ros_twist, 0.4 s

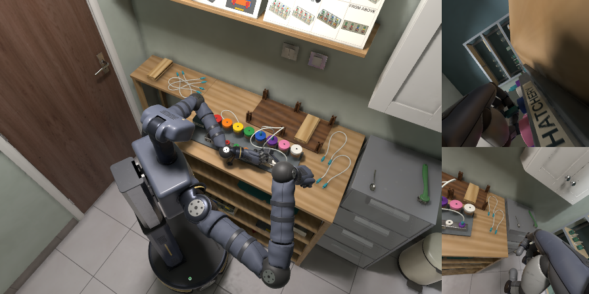R 421 -324 1229, 0 0 -100, 100 1 0, 15, tips 17 26 107, 17 68 108, 6 44 74, -10 40 66, -21 39 59. L 551 -12 941, 99 3 -15, -4 100 -2, 0, tips 16 -42 107, 19 -50 109, 6 -46 61, -10 -43 56, -22 -42 51. Base. Camera -63 -646 2204, 27 51 -81, 86 -50 -3

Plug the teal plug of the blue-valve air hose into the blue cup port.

right_twist: {linear: {x: 0.000, y: 0.000, z: 0.000}, angular: {x: 0.00, y: 0.00, z: 0.00}}
right_gripper: {position: 0.015}
right_thumb: {thumb_x: 0.000, thumb_y: 0.000, thumb_z: 0.000}
right_index: {index_x: 0.000, index_y: 0.000, index_z: 0.000}
right_middle: {middle_x: 0.000, middle_y: 0.000, middle_z: 0.000}
right_ring: {ring_x: 0.000, ring_y: 0.000, ring_z: 0.000}
right_little: {little_x: 0.000, little_y: 0.000, little_z: 0.000}
left_twist: {linear: {x: 0.005, y: -0.006, z: 0.042}, angular: {x: -0.02, y: 0.00, z: 0.02}}
left_gripper: {position: 0.000}
left_thumb: {thumb_x: -0.013, thumb_y: 0.081, thumb_z: 0.054}
left_index: {index_x: -0.020, index_y: -0.085, index_z: 0.058}
left_middle: {middle_x: 0.000, middle_y: -0.002, middle_z: 0.015}
left_ring: {ring_x: 0.000, ring_y: 0.006, ring_z: 0.019}
left_little: {little_x: 0.002, little_y: 0.005, little_z: 0.015}
cmd_vel: {linear: {x: 0.000, y: 0.000}, angular: {z: 0.000}}
